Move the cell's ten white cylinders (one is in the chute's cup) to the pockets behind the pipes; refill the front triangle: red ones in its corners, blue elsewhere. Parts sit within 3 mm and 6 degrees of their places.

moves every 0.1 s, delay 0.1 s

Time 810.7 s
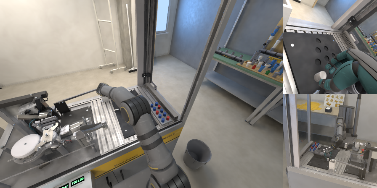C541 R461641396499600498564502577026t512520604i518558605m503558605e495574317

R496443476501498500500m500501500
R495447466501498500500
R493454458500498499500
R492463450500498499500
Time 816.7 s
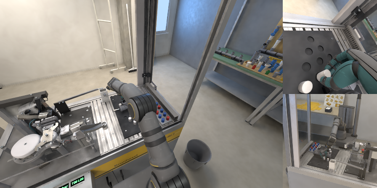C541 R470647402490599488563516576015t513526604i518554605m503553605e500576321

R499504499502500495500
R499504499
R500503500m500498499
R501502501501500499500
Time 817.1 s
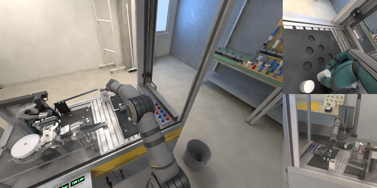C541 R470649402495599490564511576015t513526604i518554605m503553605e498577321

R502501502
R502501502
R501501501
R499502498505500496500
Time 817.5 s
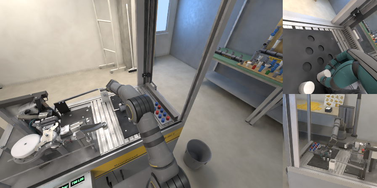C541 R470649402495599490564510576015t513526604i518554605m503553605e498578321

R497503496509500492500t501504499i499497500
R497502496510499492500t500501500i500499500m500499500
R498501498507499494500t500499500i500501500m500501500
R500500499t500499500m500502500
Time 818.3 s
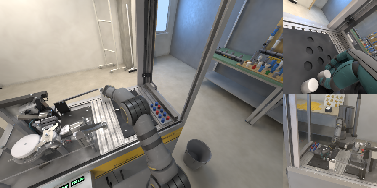C541 R470650401505600502564495577022t513522604i518557605m503556605e494576318

R500498500i500501500
R500490500
R500480500t500499500
R501464500i500501500
R503451498500498501500
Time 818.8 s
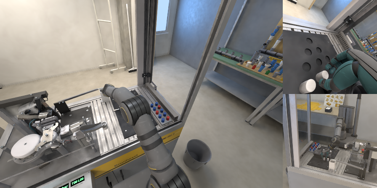C541 R469645401505600502564495577025t513521604i518558605m503558605e495574317

R509445493500496501500
R516447486499495501500
R526464476499495501500
R534484467499495502500
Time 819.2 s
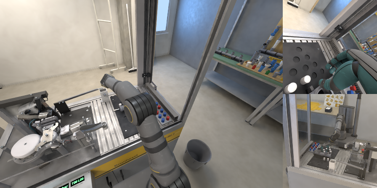C541 R473626398504600502560496580026t513520604i518559605m503558605e502564309

R538507463499495502500
R537523465498495501500
R530538472498495501500
R522546480498495501500
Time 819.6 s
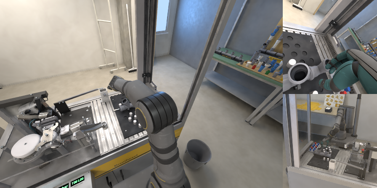C541 R488631384501600501553498585026t513520604i518559605m503558605e511555297

R512543488499496501500
R506533495499497501500e501503508
R502519498
hold
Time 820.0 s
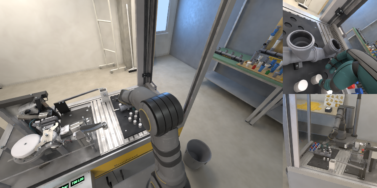C541 R491644381500600500550500587026t513520604i518559605m503558605e511556298

hold
R500500501
hold
R500501501
R500507501
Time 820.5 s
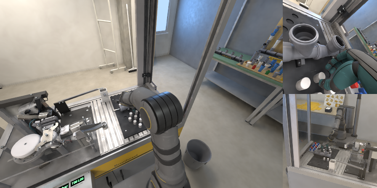C541 R491645381500600500550500587026t513520604i518559605m503558605e511556298

R500513500
R500515500
R501511500t500503500i500498500m500498500
R501507501t500505500i500496500m500496500
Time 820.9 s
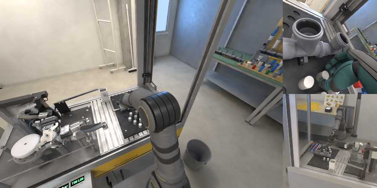C541 R491650381500600500550500587025t513521604i518558605m503558605e510557300

R501505501
Rt500503500i500496500m500496500
Rt500503499i500499500m501500500
Rt500506498i500498499m500500499
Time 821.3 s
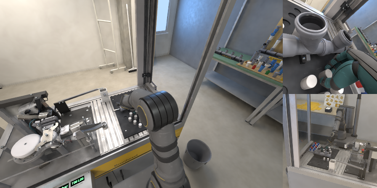C541 R491651381500600500550500587017t513524604i518554605m503554605e510557301

R500499500
R500493500i500496499m500499500
R500484501t501504499
R501470501m500498500
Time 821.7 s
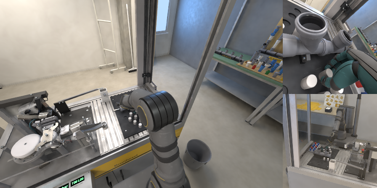C541 R491649381500600500550500587015t513527603i518554605m503554605e510557300

R500458503499500501500
R496449512497500502500
R490449522496500502500
R484461537495500502500
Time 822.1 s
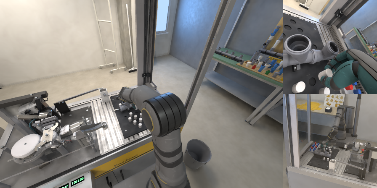C540 R490634383498600498550503587015t513526604i518554605m503554605e513555297

R479478547495500502500
R477501552495500503500
R479520549496500503500
R486540534497500503500
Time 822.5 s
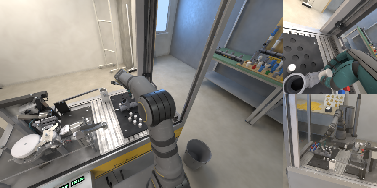C541 R481629402495599490550511586015t513526604i518554605m503554605e507565313

R493551518497500502500
R498549506498500502500
R500538502
R500522500500500501500
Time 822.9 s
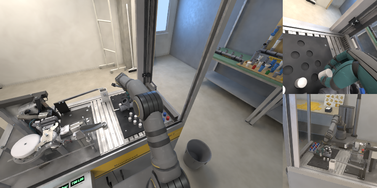C541 R479645406493599487549515586015t513526604i518554605m503554605e505573321

R500509500
hold
hold
hold
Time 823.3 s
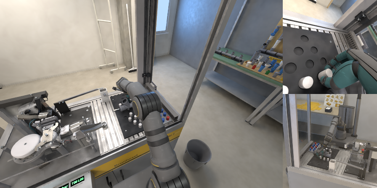C541 R479648406492599487549515586015t513526604i518554605m503554605e504574321

R500502499502500498500
R499503498503499496500
R499504499503499496500
R500503500
R501502501
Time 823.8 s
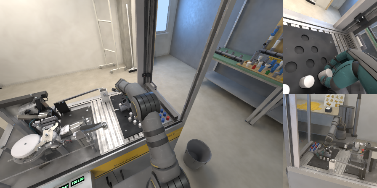C541 R479649406496599490549511587015t513526604i518554605m503554605e503574320

R502501502
R502501502
R501502501501501499500
R500503499506501496500
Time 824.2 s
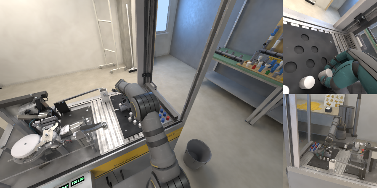C541 R479650407497599490549510587015t513526604i518554605m503554605e502574321

R499503496510500494500t500503500i499498500
R498501496511499494500t500501500i500499500
R499500497508500496500t500500499i500501500m500501500e495496493
R499500499504500498500t500499500i500502500m500502500
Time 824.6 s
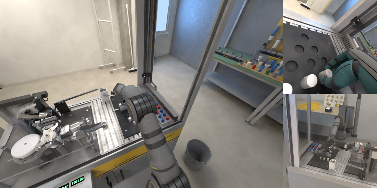C541 R479651406503600501549497587016t513525604i518554605m503553604e499572317

Rt500498500i500502500m500503500
Ri500502500m500503500
Rt500498500
Rt500498500i500502500m500502500
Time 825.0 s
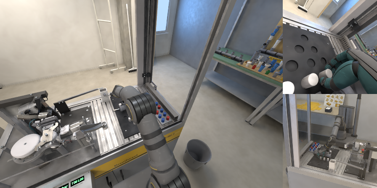C541 R479651406504600503549495587022t513523604i518557605m503557605e499572317

R501498500t500497500
R501491500
R501480500m500501501
R500465499500501500500t500499501
R501452497
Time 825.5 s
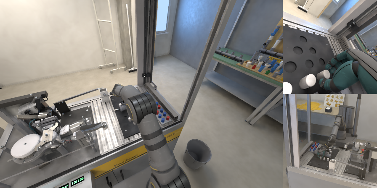C541 R479646406504600503549495587025t513521604i518558605m503559605e500570315

R502447489499502501500
R503448479499502501500
R504460465498503502500
R505475454
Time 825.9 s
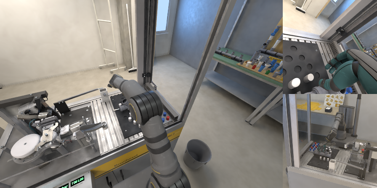C541 R479627400503600503552496586026t513520605i518558605m503559606e505562307

R506501452498503501500
R505524455499503501500
R504542463498503501500
R503547471498503501500
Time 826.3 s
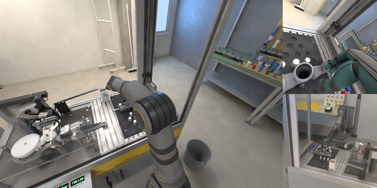C541 R481629383501600502555498584026t513520605i518558605m503559606e508556297

R503542481498502501500
R502533490499502501500
R501519496
hold
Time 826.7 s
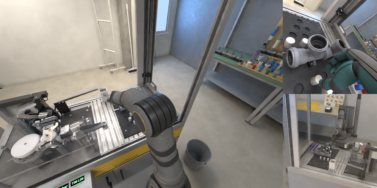C541 R482644376500600500557500582026t513520605i518558605m503559606e506557298

hold
hold
R500507501
R500514500
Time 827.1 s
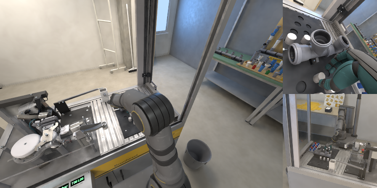C541 R482645376500600500557500582026t513520605i518558605m503559606e506557298

R500516500
R501512500t500504500i500498500m500497500
R501507501t500506500i500496500m500494500
R501505500i500496500
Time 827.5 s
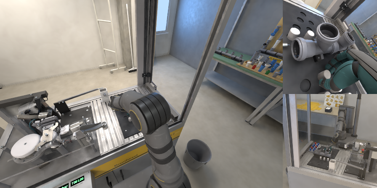C541 R482650376500600500557500582021t513523605i518556605m503556606e505558300

Rt500503499i500499500m500499499
Rt501506498i500497499m500498499
Rt500501500i500498500m500499500
R500498501t500502500
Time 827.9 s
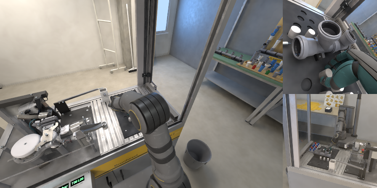C541 R482651376500600500557500582016t513526604i518555605m503553605e504558300

R500492501t500505499i499496499m500499500
R500484502t500507498
R501473504499499501500i500496499m500497499
R503464509498499501500i500496499
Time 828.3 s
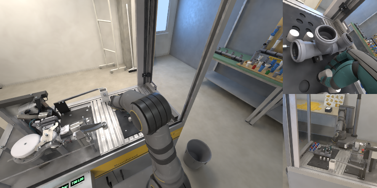C541 R482644377499600499557501582015t512527604i518554605m503553605e506557298

R504456517497498502500
R505453525
R506454532497498502500t501505499
R507457536497498502500i500497499m501498499
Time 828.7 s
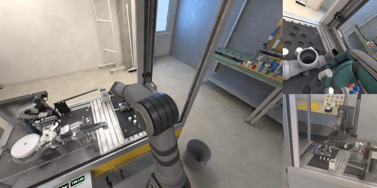C541 R483629385498600496555504583015t512527604i518554605m503553605e509556298

R509463542497498502500
R510472546497498502500
R510493548498498502500
R509515545498498502500
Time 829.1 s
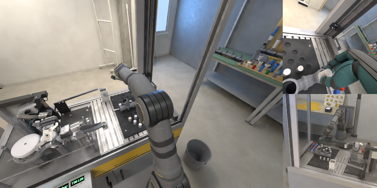C541 R487619403495599491553510585015t513526604i518554605m504553605e508562309

R507535534498498502500t501506498i499496499
R505548522498498502500t501507498
R503554510498498502500e502515517
R501554504e502513514
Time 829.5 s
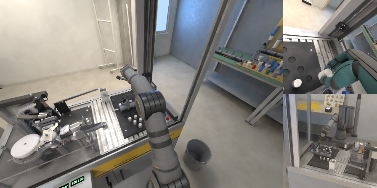C541 R488637410493599488550514585015t513527604i517554605m504553605e507571319

R501544501499499501500i500495499e501510510
R500533500499499501500t500505499i500496499
R500518500
R500507500i500497499
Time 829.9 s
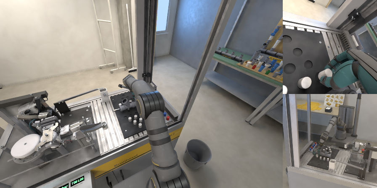C541 R488648411492599486549516586015t513526604i518554605m504553605e507575323

Rt500505499
hold
hold
R501502500
R501504499
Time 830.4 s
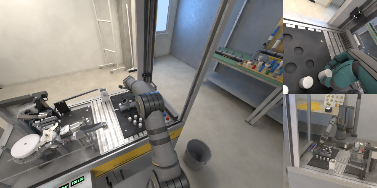C541 R488648411492599486549516586015t513526605i518554605m504553605e507575323

R501505499
hold
R501502501
R502501503
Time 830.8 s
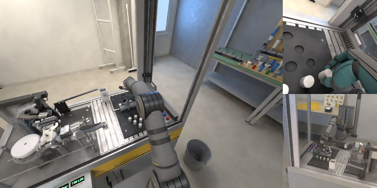C541 R488650410492599486549516586015t513526605i518554605m504553605e507575323

R502501502
R501502501501500500500
R500503498506500497500
R499503497511500494500t500504499i500498500m500499500
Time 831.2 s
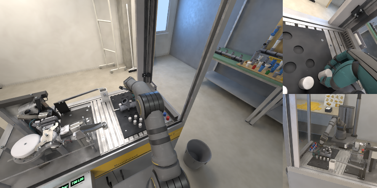C541 R489651411493599489549513586015t513526605i518553605m504552605e507575322

R498501496511500494500t500502500i500499500
R498501497508500496500t500499500i500501500m500501500
Rt500499500i500502500m500502500
R500500500t500498500i500503500m500503500
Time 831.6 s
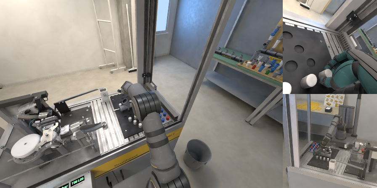C541 R488651410499600500550501587017t513525605i518554605m504553605e503572319

Rt500498500i500503500m500503500
Rt500496500i500503500m500504500
Ri500501500
Ri500501500
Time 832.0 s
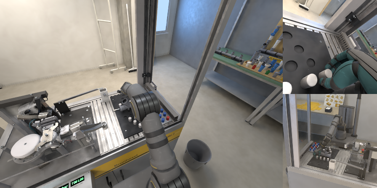C541 R488651410499600500550500587024t512522605i518558605m504557605e503572319

R500493500
R500484500
R501468500
R501453500500500499500
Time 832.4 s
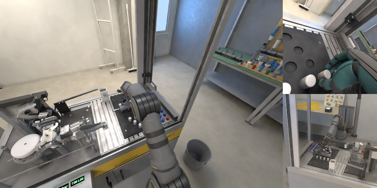C541 R488648410499600500550500587026t512520605i518558605m504558605e504570317

R503445492
R506447480
R511461464
R515480451
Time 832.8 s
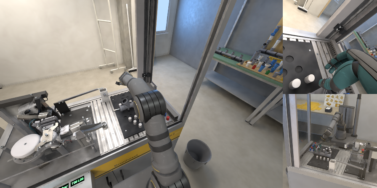C541 R490627403500600501550500587026t512520605i518558605m504558605e508562308

R518499444
R519513443
R516527448
R514539456
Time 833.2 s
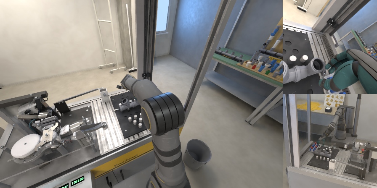C541 R496628386500600501549499587026t512520605i518558605m504558605e514553292

R510543469
R505539483
R502526494
R500513498
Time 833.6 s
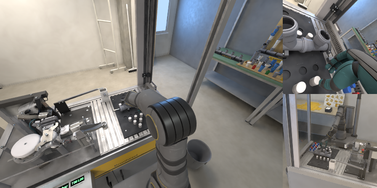C541 R499644375500600500550500587026t512520605i518558605m504558605e514553291

R501504500
hold
hold
R500501501
